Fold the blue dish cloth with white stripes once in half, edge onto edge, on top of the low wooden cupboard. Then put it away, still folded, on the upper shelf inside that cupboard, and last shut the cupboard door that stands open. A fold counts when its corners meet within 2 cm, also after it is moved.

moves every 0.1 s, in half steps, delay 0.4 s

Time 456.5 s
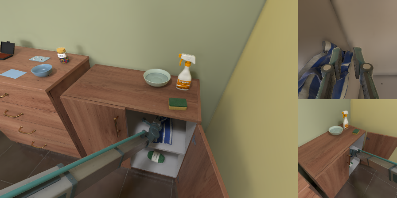C541 R525708442524528593532407519018e498681372

R496504503499496484497
R498502500499498494497
hold
R500498500500500500500
hold
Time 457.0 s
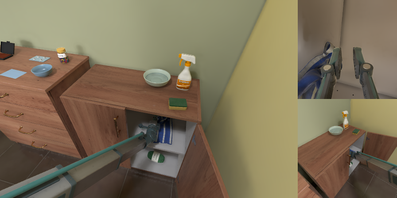C541 R521711445523521595486404525018e495687373

R500500500
hold
hold
hold
R506490499
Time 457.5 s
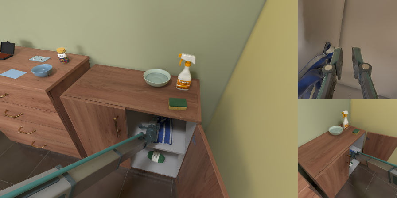C541 R521711445523521595485404525016e495687373

R512480498501502504504
R520478497501506518500
R520484499503514534508
R522492500504520550500
R521496503505522556504
R521498503505524560500
R521500503505524560504
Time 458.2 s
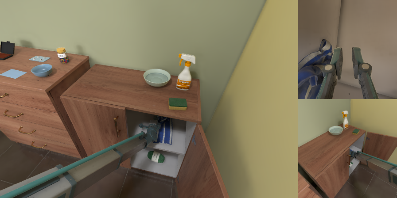C541 R523709444524521595488404524016e496685373

R521502503506526562500
R521502503506526562503
R521500503506526562500
R521500503506524562504
R521500503506524562500
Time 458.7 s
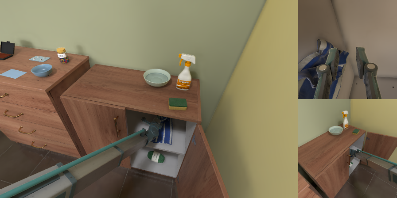C541 R528708445529530591536408519031e498679376

R520502501506524562504
R518502501504526562500
R519500503504526562503
R519500503506526562500
R519500503505524560503
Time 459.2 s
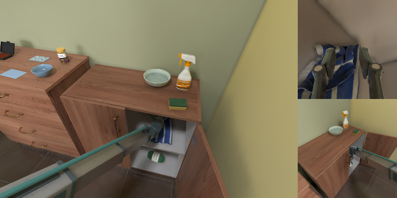C541 R532708445529540587575435505040e502674379

R517502503505524558500
R517500503504522552500
R512500502505516542500
R510500500502512528500
R504500499501506516500
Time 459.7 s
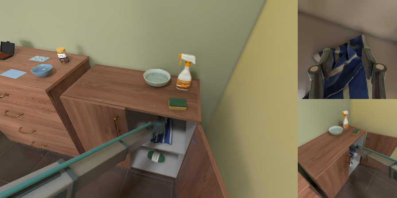C541 R536708446524549584596475487049e509670381

hold
R500500500
hold
hold
R508502499500500500503
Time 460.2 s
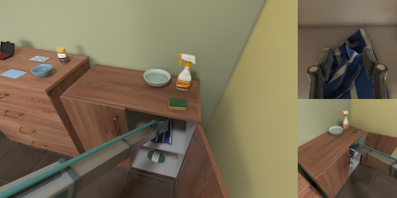C541 R539708446520553582597500477049e513668382

R516502499500500500509
R532506497
R542506497498500500510
R542508495
R532506497
R518504497
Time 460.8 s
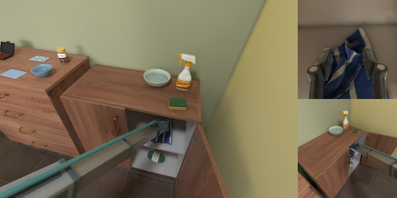C541 R540709446520553582597500477054e515669382

hold
hold
hold
R503504504495498497487
R503510508493494493470
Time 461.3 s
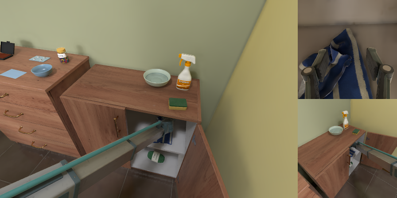C541 R547710445519554582597500477060e521669382

R506516511490490489500
R506522511488490488470
R506526509490492489500
R503528506
R502530502497498496500
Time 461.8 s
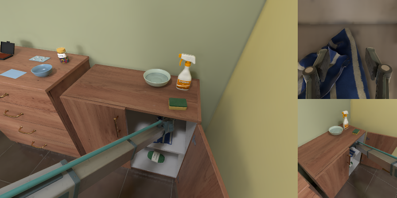C541 R548711446519556580598496480048e522670384

R500526500
R500518500
hold
hold
hold
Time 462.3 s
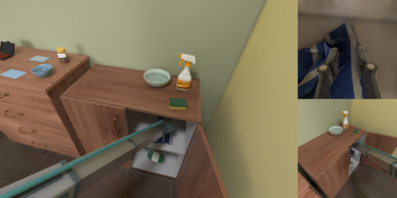C541 R549717448519559579598490484028e523674386

R498500500500500500491
R496500501500500500490
R492500501500500500490
R490502502500500500490
R488502504500500500491
R488502504500500500494
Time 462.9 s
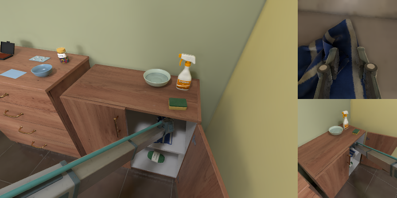C541 R548718448519559579598490484026e522675386

R490502504
R492502501
hold
hold
hold
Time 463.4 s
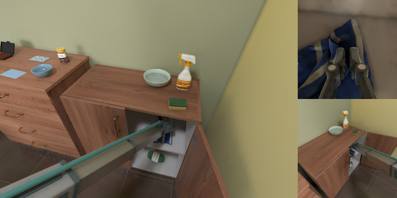C541 R546719448519559579598490484007e521675386

R496496501501502504500
R494490501503504506500
R490484500504506510500
R489478498506508511500
R489480498506508511500
R492484499506508509500
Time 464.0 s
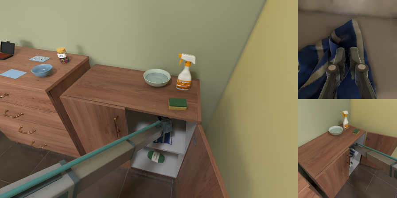C541 R545719448519559579598491483007e520675386

R494490501
hold
hold
hold
R492498499
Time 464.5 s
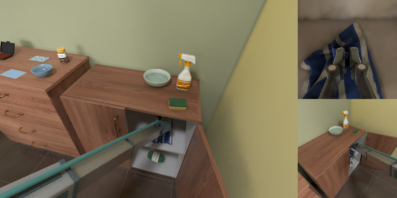C541 R543715448519557580597499477007e518672385

R482494501
R472490500
R468488501
R466490501
R466496501
R465502499
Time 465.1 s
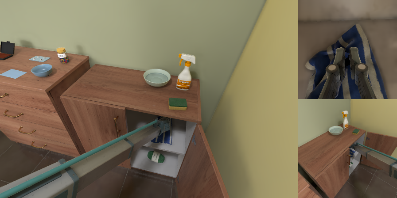C541 R540713448519557580597500477007e515671385

R465506499
R467508499
R472512500
R478514501
R484516501
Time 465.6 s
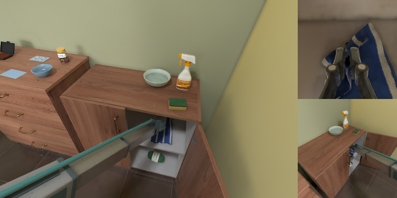C541 R533713448519557580597500477007e508670385

hold
hold
hold
hold
R498506500
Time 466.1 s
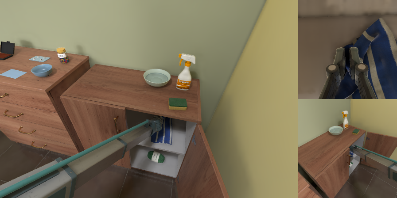C541 R528715448519557580597500477007e503672385

R498512502
R499516504
R501516504
R500512502
hold
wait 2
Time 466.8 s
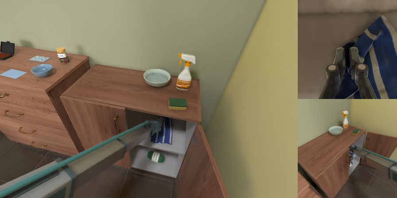C541 R528717449519557580597500477007e503674385

R500502500500500502503
hold
R500500500500500500510
hold
R500496500498500500503
R500494500
R500490498500500500507
